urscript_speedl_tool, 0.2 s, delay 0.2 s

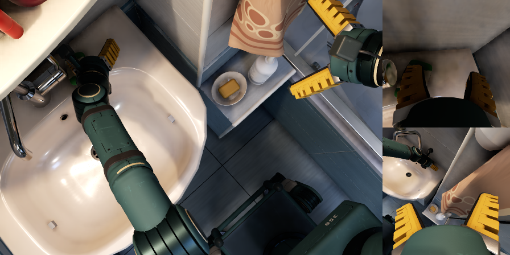R 162 529 169, -67 64 37, 11 -41 90, 87. L -231 885 260, -17 66 73, 91 -17 37, 71. Camera 1171, 0 100 9, 100 0 0

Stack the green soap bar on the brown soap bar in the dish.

speedl(in_tool([0.000, 0.000, 0.000, 0.00, 0.00, 0.00]), a=5) # right
rq_move(1) # right
speedl(in_tool([0.001, 0.085, 0.025, 0.00, 0.00, 0.00]), a=5) # left
rq_move(51) # left
